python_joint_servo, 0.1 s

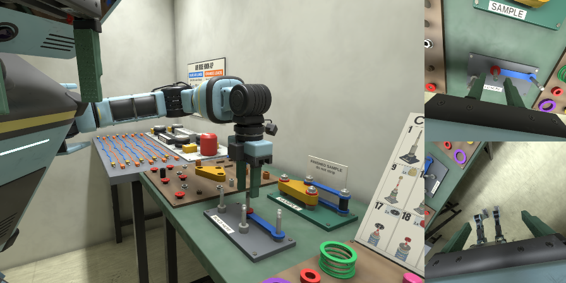R joints 161 39 -82 106 -52 109 -104, 398 -169 311, 0 0 -100, 0 -100 0, 110. L joints 132 34 -92 86 96 -93 86, 586 191 76, 0 0 -100, 55 -83 0, 40. Torso joints 285. Base. Camera 558 -380 317, -9 97 -22, 100 9 -1
right.servo_j([2.813, 0.677, -1.435, 1.845, -0.912, 1.911, -1.818])
right.gripper.move(0.110)
left.servo_j([2.305, 0.596, -1.605, 1.501, 1.676, -1.618, 1.493])
left.gripper.move(0.040)
torso.move(0.285)
base.move(0.000, 0.000, 0.000)

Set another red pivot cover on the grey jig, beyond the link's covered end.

right.servo_j([2.813, 0.677, -1.435, 1.845, -0.912, 1.910, -1.817])
left.servo_j([2.328, 0.643, -1.586, 1.571, 1.696, -1.649, 1.519])
